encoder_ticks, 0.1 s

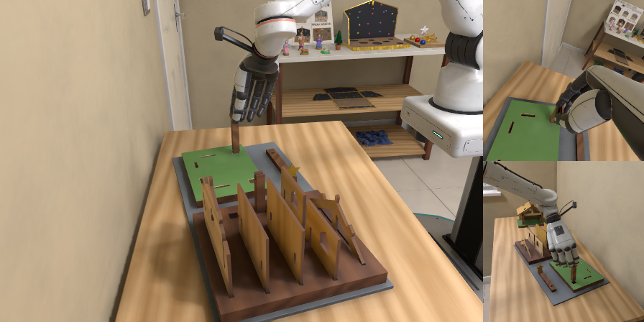R joints -14 34 84 -62 78 114, 734 23 148, 30 4 -95, -13 -99 -8, 7, tips 21 50 177, 30 83 179, 6 74 177, -18 73 173, -40 76 155. Torso joints 482. Base. Camera 832 994 533, -10 -87 -48, -99 13 -4
1890,2436,3007,1346,2936,3339,7,21,50,177,30,83,179,6,74,177,-18,73,173,-40,76,155,482,0,0,2048

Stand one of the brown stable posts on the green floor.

1892,2435,3008,1346,2933,3339,0,23,56,175,29,75,176,6,74,177,-18,73,173,-40,76,155,482,0,0,2048
